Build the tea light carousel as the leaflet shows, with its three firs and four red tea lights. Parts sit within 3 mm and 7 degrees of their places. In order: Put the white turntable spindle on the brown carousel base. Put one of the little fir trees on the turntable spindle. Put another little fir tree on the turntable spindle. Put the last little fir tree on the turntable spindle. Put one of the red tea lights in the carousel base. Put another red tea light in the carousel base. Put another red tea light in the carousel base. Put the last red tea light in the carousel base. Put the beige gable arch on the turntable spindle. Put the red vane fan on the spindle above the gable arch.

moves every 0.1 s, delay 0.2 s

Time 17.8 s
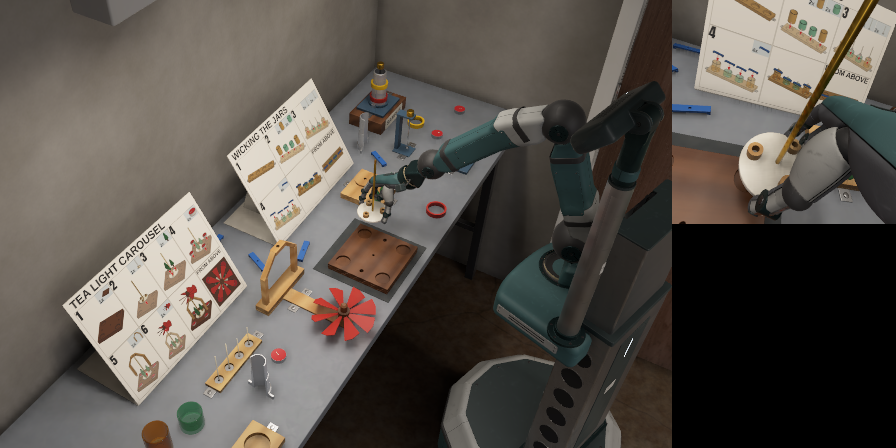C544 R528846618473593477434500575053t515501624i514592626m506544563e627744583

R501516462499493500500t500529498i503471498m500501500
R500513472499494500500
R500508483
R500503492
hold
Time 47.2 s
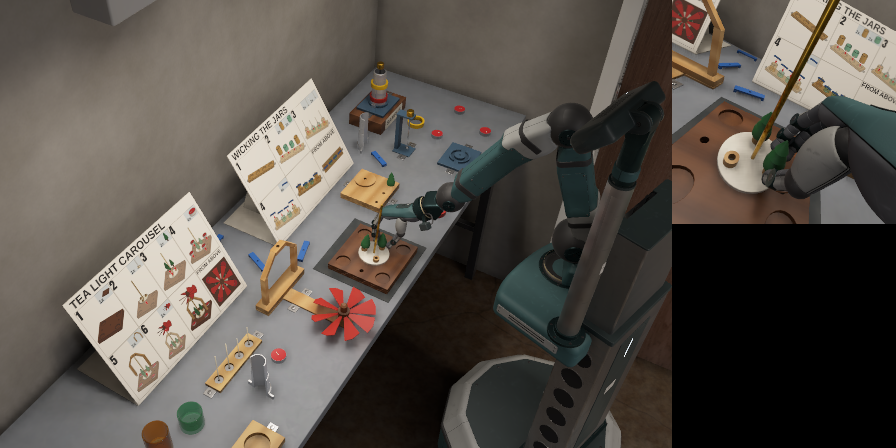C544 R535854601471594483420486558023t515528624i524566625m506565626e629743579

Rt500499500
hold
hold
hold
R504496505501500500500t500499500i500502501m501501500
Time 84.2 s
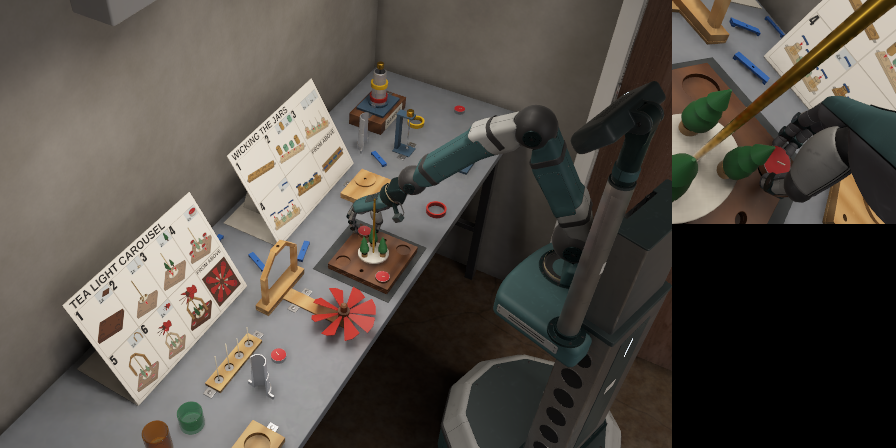C544 R523861617499600501406499535031t515524624i524570626m506570625e613749587

R501500500
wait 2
Rt500505499i500498499m500498499
Rt499500500i500499500m500499500
Rt500498500i500502500m500502500
Rt500496500i500504500m500504500
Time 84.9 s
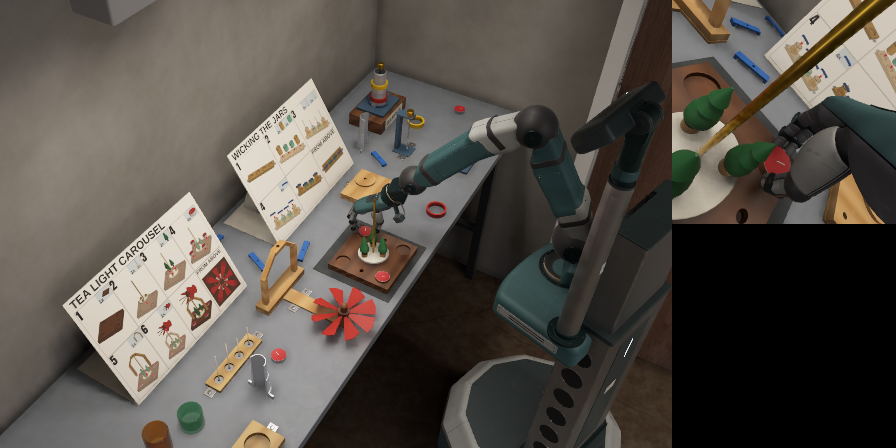C544 R523861617499600501406499535032t515524624i524571625m506571625e613749587

Rt500493500i500507500m500507500
Ri500505500m500505500
Rt500496500
Rt500499500
hold
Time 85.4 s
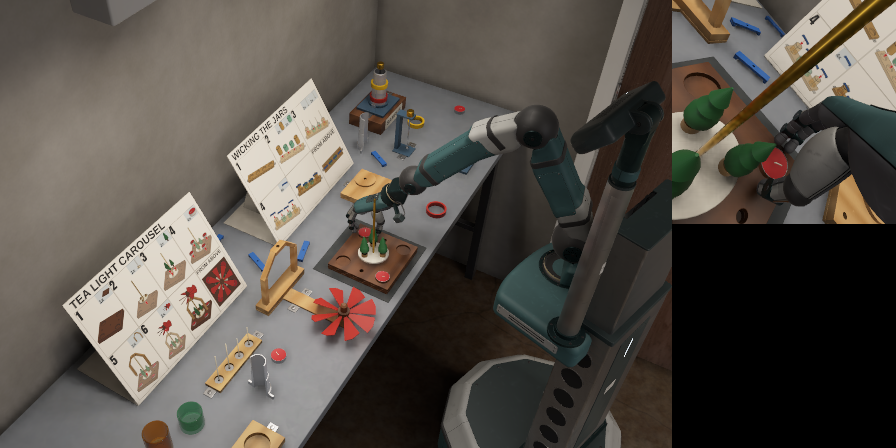C544 R523861617499600501406499535046t515517624i524577626m506577625e613749587

hold
R500490500t500498500i500502500m500502500
R500479500
R500466500t500498500m500502500
R498457499500500501500
R492455494501498503500
R484460487502496506500
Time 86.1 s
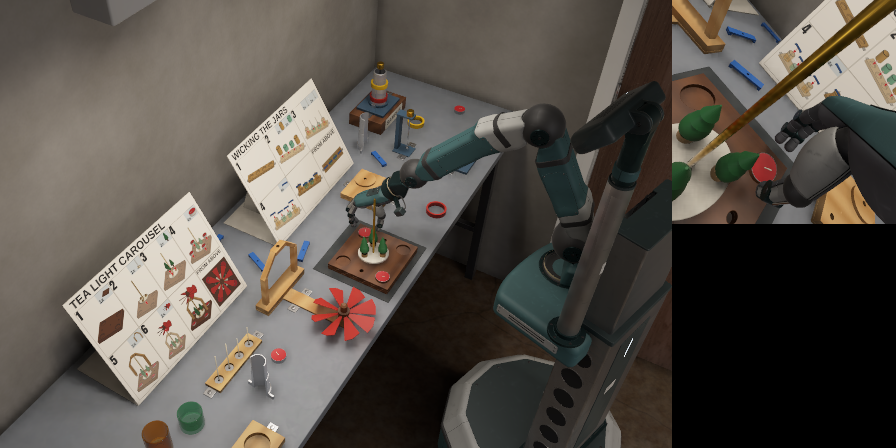C544 R523853617499600501406499535050t515515624i524579626m506579625e618747585

R473468480503494510500
R465475474504493513500
R462481468504492514500
R463486462503491513500
R468492457502491511500
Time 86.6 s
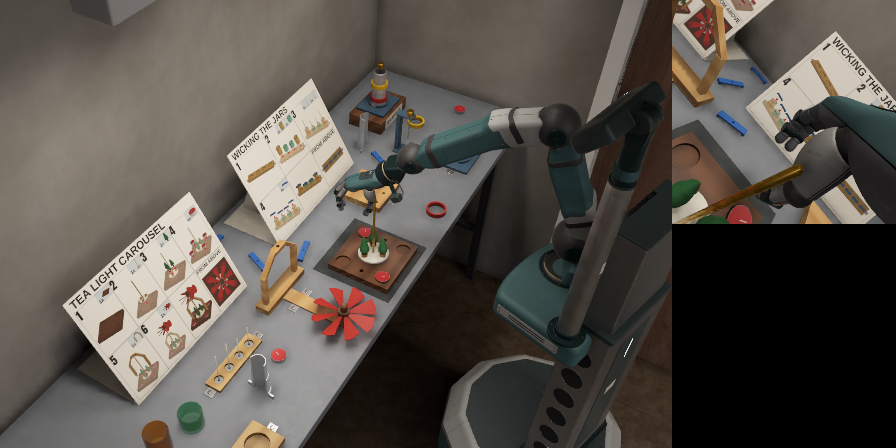C544 R510832608482598505405482526050t515514624i524579626m506580625e622745580

R472498453501491509500
R476504449500490507500
R479508447500490505500
R483511447500490503500
R485512447500491502500
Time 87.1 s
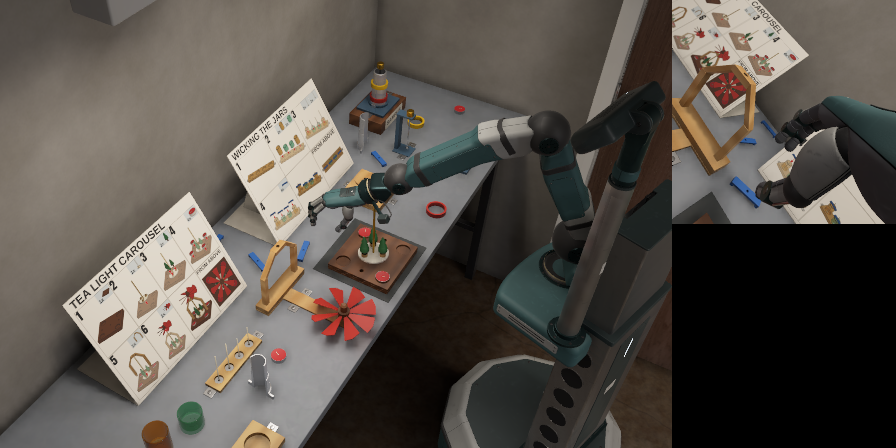C544 R495830588467594504406467511050t515514624i524579626m506580625e616747577

R486515447499491501500
R486516447499491499500
R485516447500491497500
R484516447500491496500
R482517448500492494500
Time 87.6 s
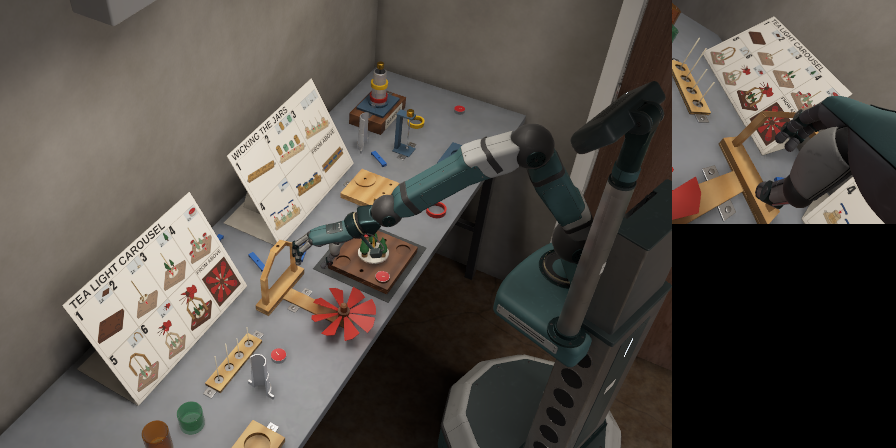C544 R487837561465594498406465495050t515514624i524579626m506580625e607752571

R481517449501492492500
R480517449502493490500
R479517450502493489500
R478517454502494488500
R479515460503495488500
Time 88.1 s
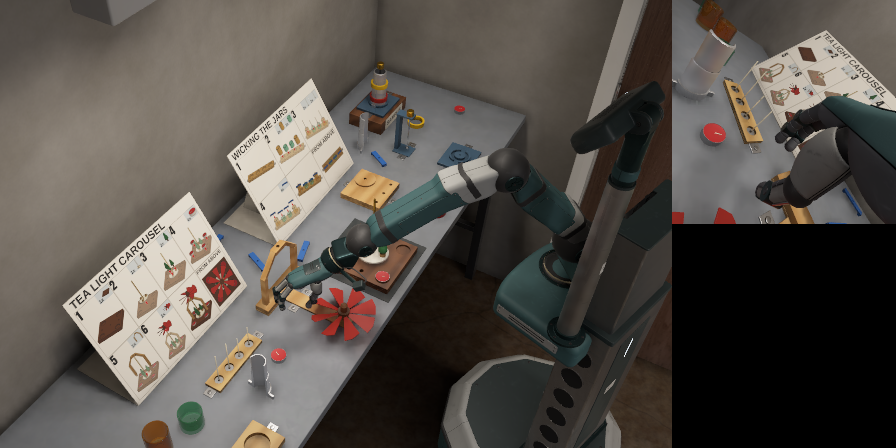C544 R477846535478597496405478480050t515514624i524579626m506580625e594762562

R484512469502496490500
R490507480502498494500
R495502490501499497500
hold
R500500499
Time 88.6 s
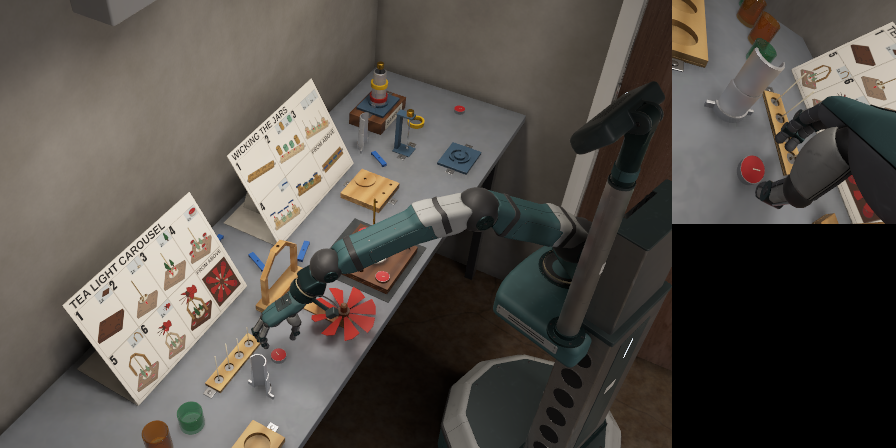C544 R468853516498600500404498472050t515514624i524579626m506580625e579783552

hold
R500501500
R500508501500500501500
R500516501
R500521501
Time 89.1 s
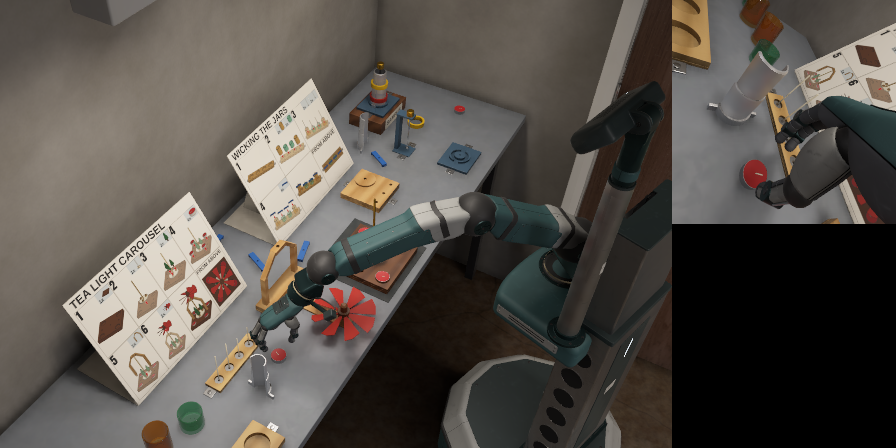C544 R468854516498600500404498472050t515514624i524579626m506580625e579784552

R501523500
R500520500
R500516500
R500509500
hold
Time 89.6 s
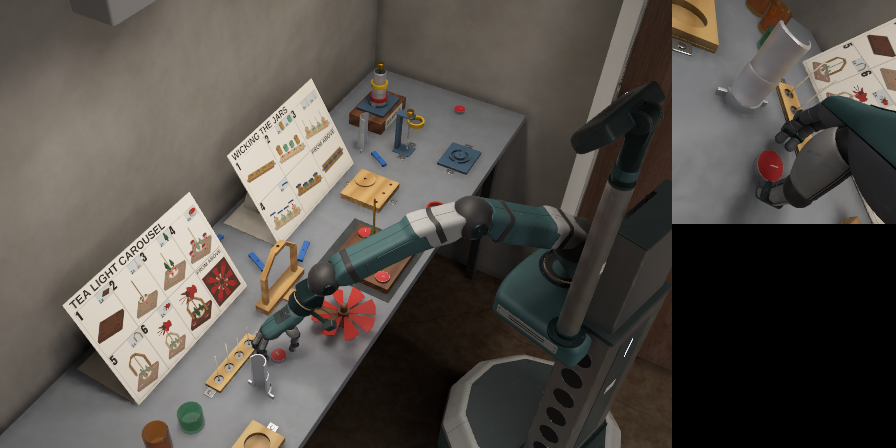C544 R468863516498600500404498472050t515514624i524579626m506580625e577786552

hold
hold
Rt500507500i500494500m500494500
Rt500513500i500488500m500488500
Ri500489500m500488500
Rt500504499i500498499m500499499
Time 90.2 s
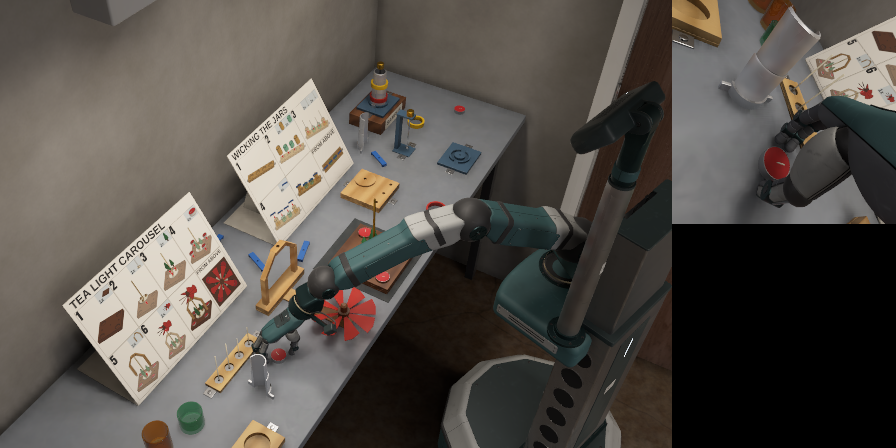C544 R468866516498600500404498472039t515520625i524574626m506574625e577787551

Rt501507498i499498499m500499499
Rt501511498i499497499m500497499
Rt501509498m500495499
Ri500494499
Rt500509498m500494498
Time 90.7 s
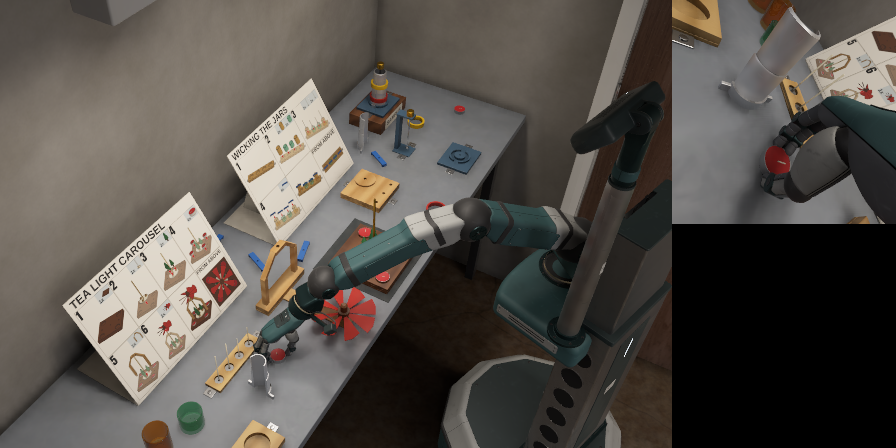C544 R468866516498600500404498472032t515525624i524571625m506572625e577787551

hold
hold
R500492501
R501483501
R508473504499501502500
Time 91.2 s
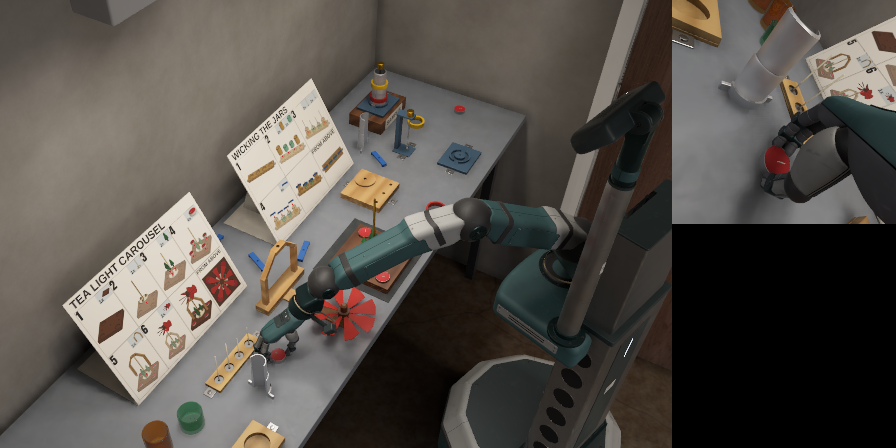C544 R468865516498600500404498472031t515524624i524570625m507571625e577787551

R516468507498501505500
R527464513497501509500
R536466518497501511500
R543471522497501511500
R545477525497502510500
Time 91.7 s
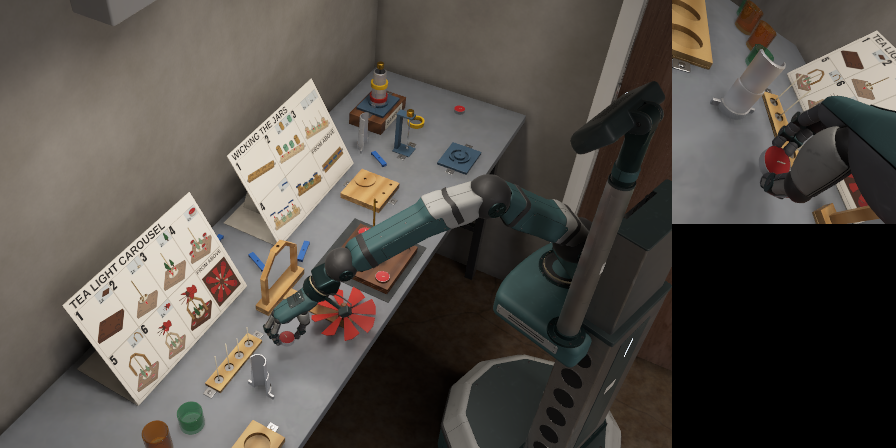C544 R478849521486599496405485474031t515524624i524570625m507571625e590767556

R545483528498503508500
R543487531499503504500
R542490534500504501500
R540493536501505499500
R539495538501506497500
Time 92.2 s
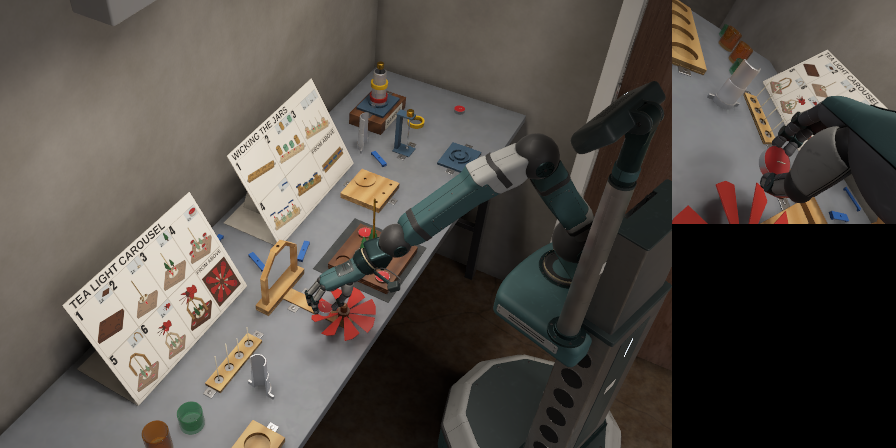C544 R500839535473596494406472479031t515524624i524570625m507571625e613749565

R538496539501506495500
R538497540501507494500
R537498541501507494500
R536500542501508493500
R535501542501509492500
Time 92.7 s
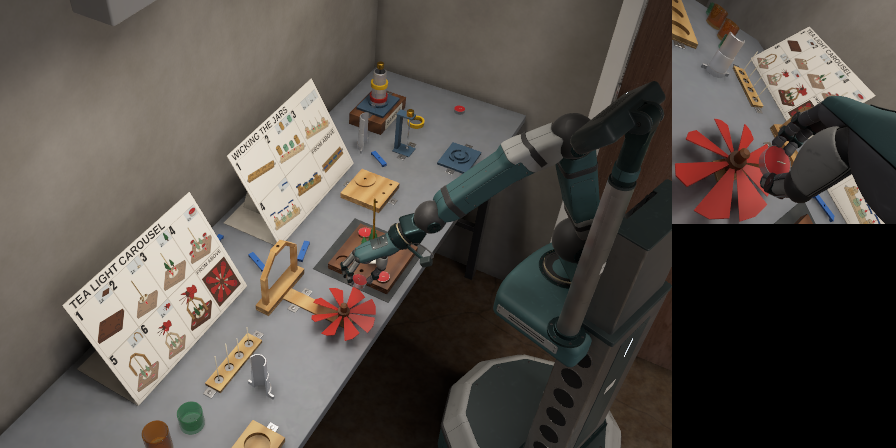C544 R521837555478598497403478490031t515524624i524570625m507571625e632742571

R535503543501510492500
R534505545501510493500
R531509546500511493500
R528513546500512493500
R524519547500512493500
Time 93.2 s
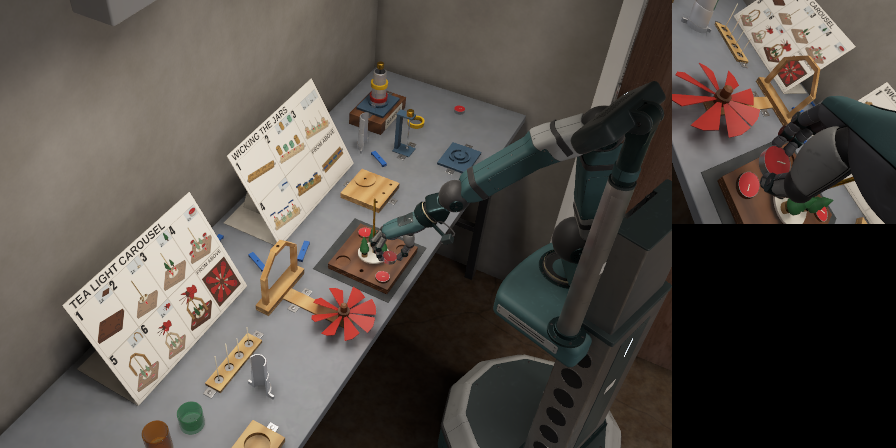C544 R540840576489599500401489507031t515524624i524570625m507571625e646740573

R520525547500512494500
R513530542500511496500
R506532536500509497500
R501527527500507498500
R498519518
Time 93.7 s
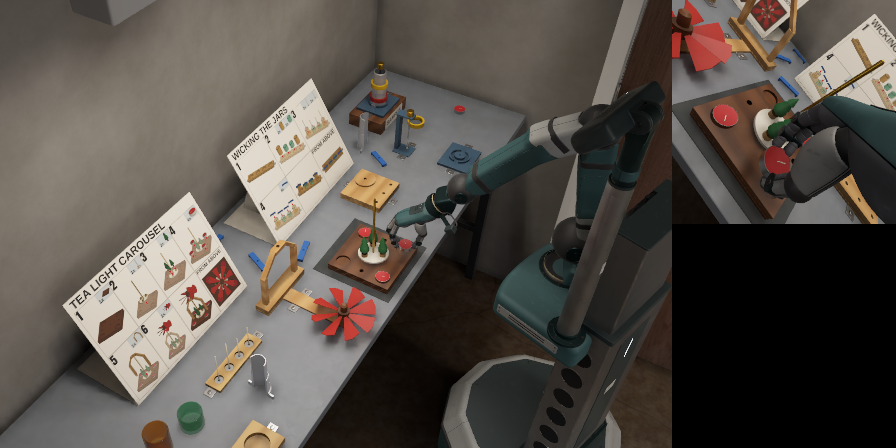C544 R549853596497600500404497527031t515524624i524570625m507571625e641740576

R498510510
hold
hold
hold
hold
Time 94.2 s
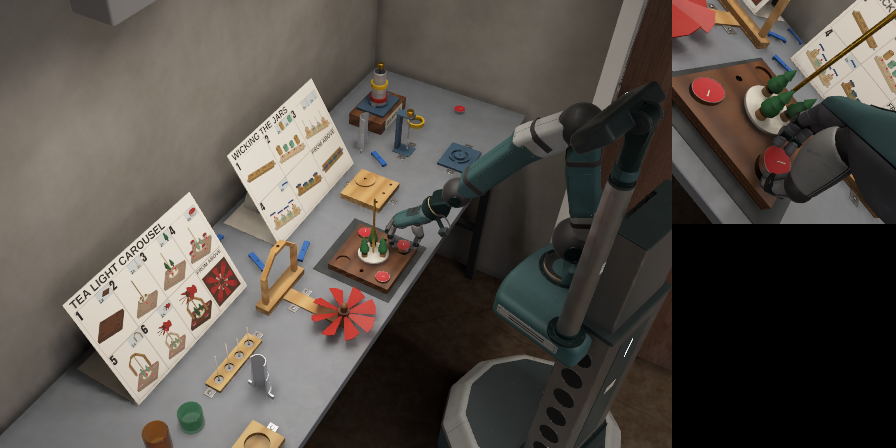C544 R549858601498600501405498530031t515524624i524570625m507571625e635741578

R501503501500501500500
R501507502
R501508501
R500506500
R500503500
hold
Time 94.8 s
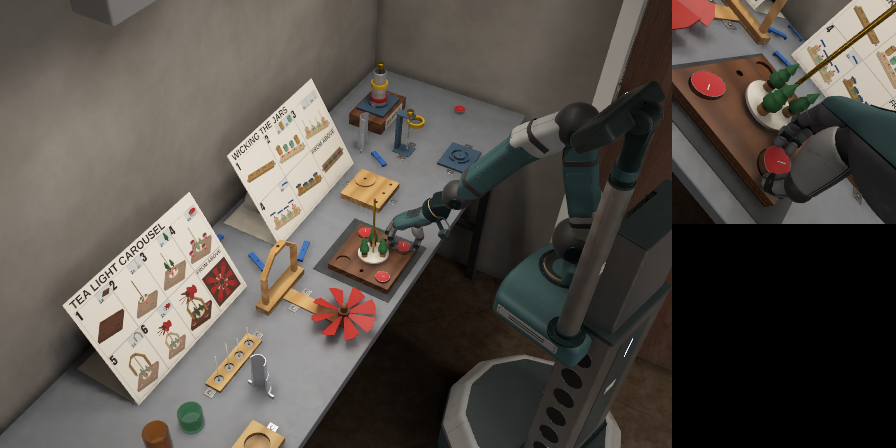C544 R549861601498600500405498531031t515524624i524570625m507571625e633742579

hold
Rt500505499i499497499m500498499
Rt499500500i500499500m500499500
Rt500498500i500502500m500502500
Rt500496500i500504500m500504500
Rt500493500i500506500m500506500
Rt500492500i500505500m500505500
Rt500492500m500502500
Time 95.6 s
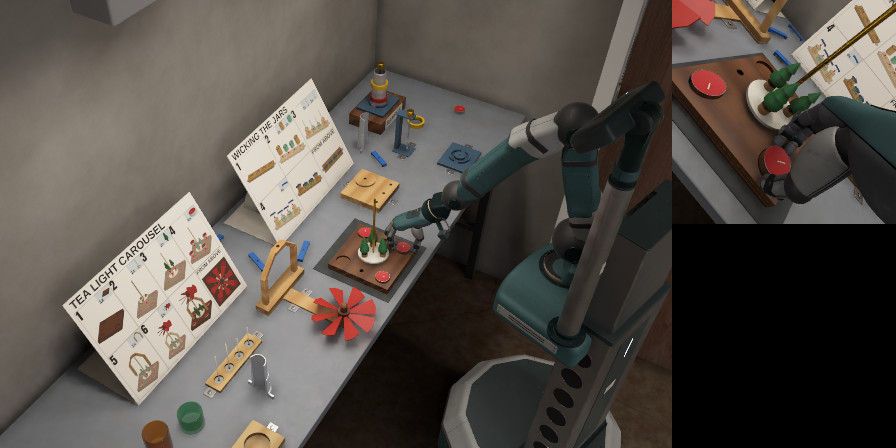C544 R549861601498600500405498531037t515522624i524573625m507574625e633742579

hold
Rt500500501
hold
Rt500502500
hold
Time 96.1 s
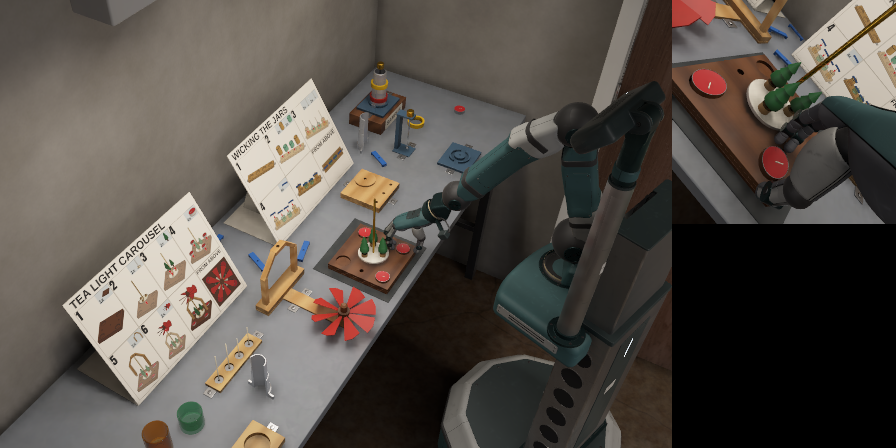C544 R549861601498600500405498531047t515515625i524577625m507578625e633742579

hold
R503496508500503501500t500498500i500502500m500502500
R507492518500506501500
R511488530500509502500
R514485539501512503500
R517483546501514504500
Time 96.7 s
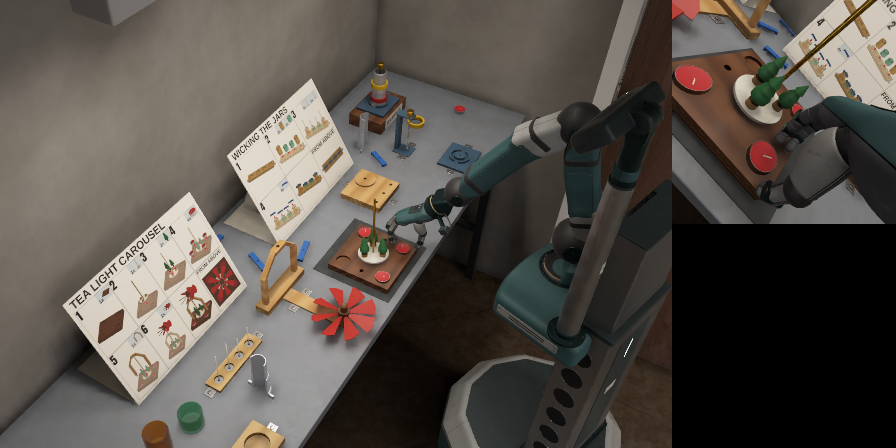C544 R551858608497600500407497538050t515515624i524579625m507579625e636741579

R519483550501515504500
R520484552501516503500
R520485553501516503500
R521486554502515503500
R521488554502515503500
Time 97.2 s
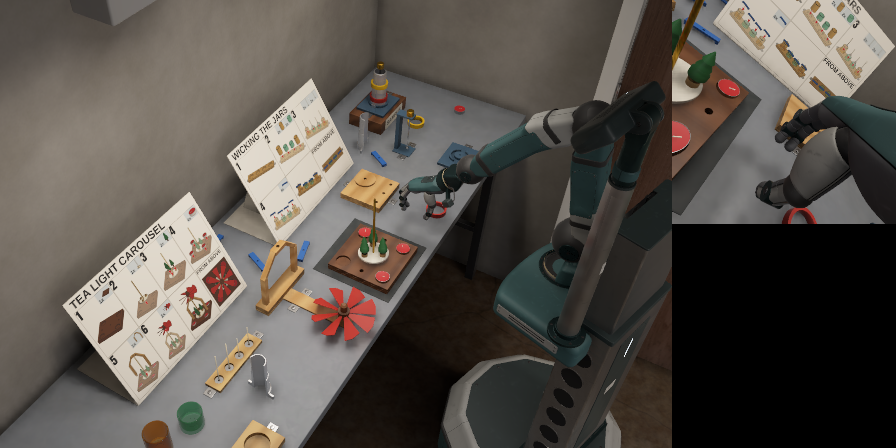C544 R559850629491600503420491559050t515514624i524579625m507579625e642740578

R521490554502515503500
R521491554502514503500
R522492555503514503500
R522494554503513503500
R522496554503513503500
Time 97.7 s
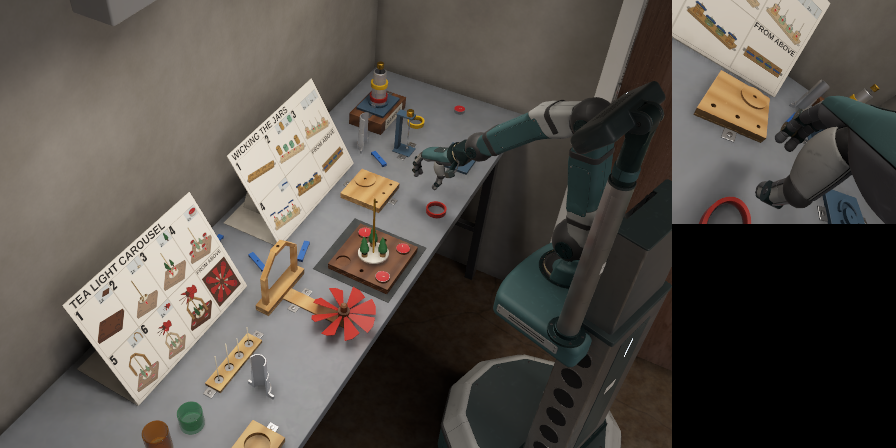C544 R568845656486599508438485577050t515514624i524579625m507579625e642740582

R522496555503512503500
R522497554503512503500
R522499554503511503500
R521501554502510502500
R521502554502510502500
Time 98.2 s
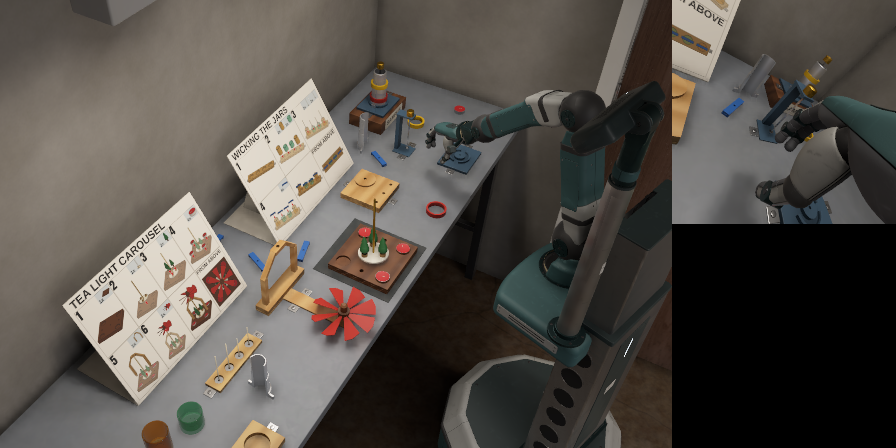C544 R578843683483597515457479588050t515514624i524579625m507579625e639742591

R522502553502510502500
R522503553501509502500
R521504553501509501500
R521505554501508501500
R521506553500508501500
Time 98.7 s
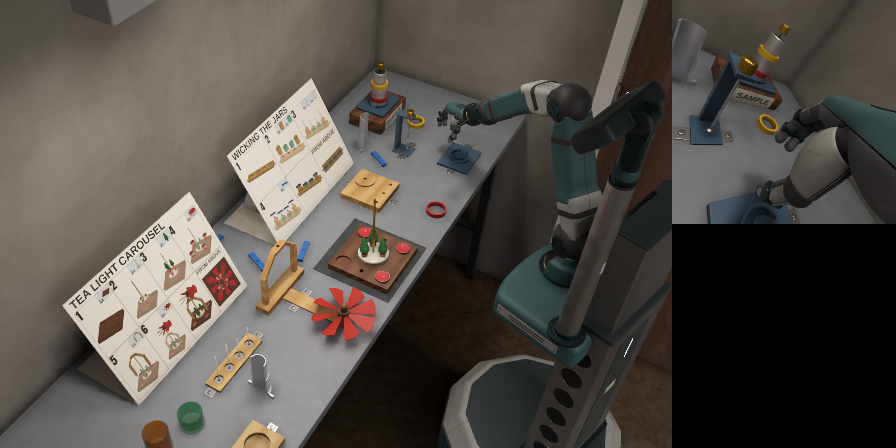C544 R589844713483597520475477594050t515514624i524579625m507579625e636749610

R520507553500507501500
R520508553499507501500
R520509552498507501500
R520510552498506501500
R520511552498506500500
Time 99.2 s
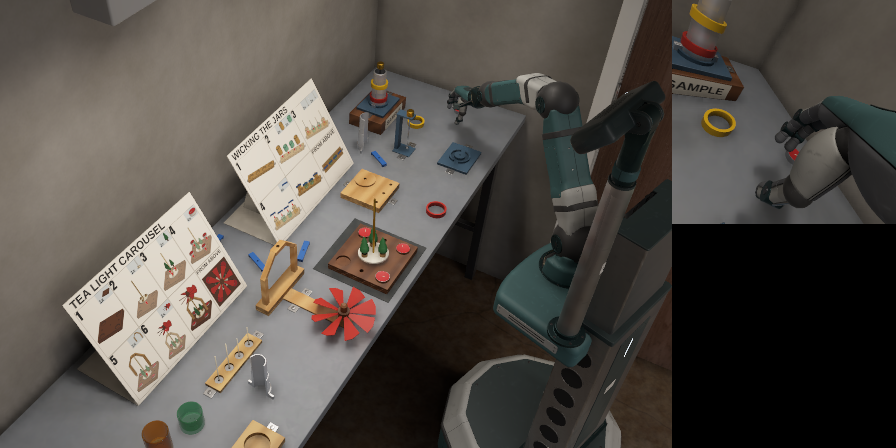C544 R599847740484597519488479597050t515514624i524579625m507579625e635761628

R519511549498505500500
R516510544497505500500
R512508533
R509506522499502500500
R505503511
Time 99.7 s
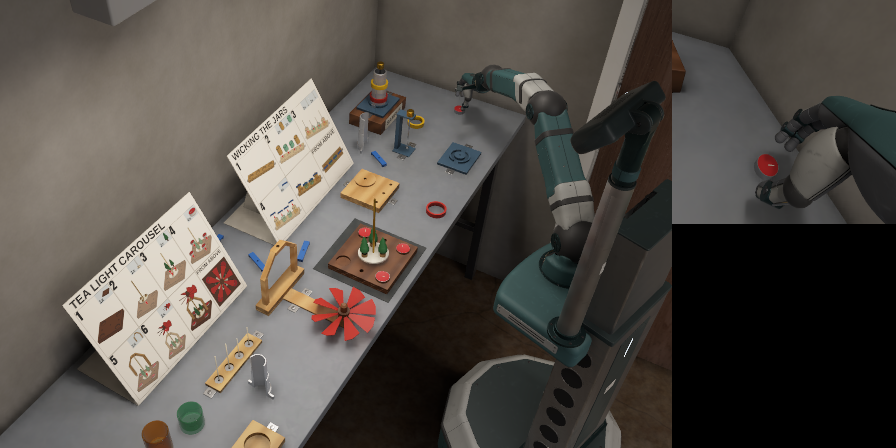C544 R607852762485598515496484599050t515514624i524579625m507579625e636777642

hold
hold
hold
R499507503497500500500
R498514507493500499500
R498521510491500498500
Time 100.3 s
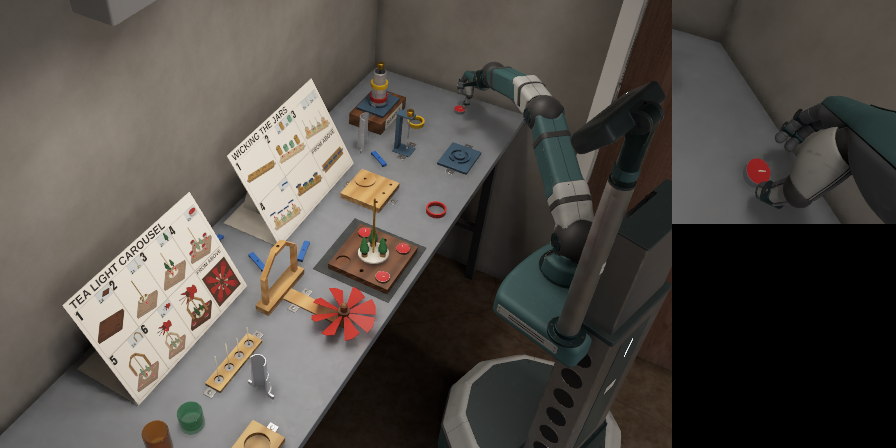C544 R609853766485598515497485599050t515514624i524579625m507579625e637783646

R498523509492500498500
R499522505495500499500
R499518502497500500500
R500509500499500500500
R500503500
